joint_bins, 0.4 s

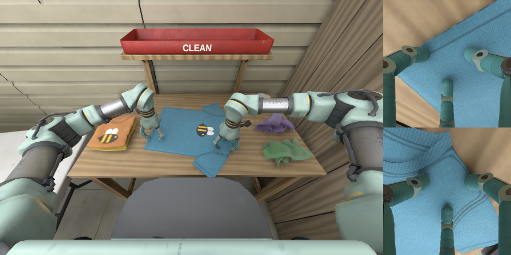R joints 90 37 -104 110 -122 91 57, 457 -162 20, 0 0 -100, -99 17 0, 50, tips 0 -33 147, 28 17 147, -28 17 147. L joints 71 36 -74 97 -145 118 9, 516 186 21, 0 0 -100, 99 -17 0, 49, tips 0 33 147, 28 -16 146, -28 -16 146. Torso joints 266. Base. Head 0 48. Camera 105 0 540, 67 0 -75, 0 -100 0

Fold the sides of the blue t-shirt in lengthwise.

127 128 128 128 127 127 128 90 128 128 128 128 128 128 128 128 128 126 128 128 127 127 126 128 88 128 128 128 128 128 128 128 128 128 128 128 128 128 128 128
